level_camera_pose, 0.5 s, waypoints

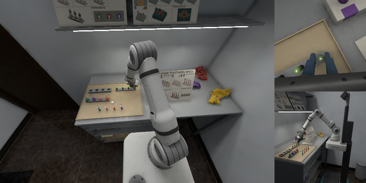R -30 698 648, 14 90 41, 95 -1 -31, 21. Base. Camera 759, 0 77 63, 100 0 0
R492675412514590541595499469021 B500500500

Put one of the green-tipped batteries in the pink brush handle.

R492672412514590541595499470000
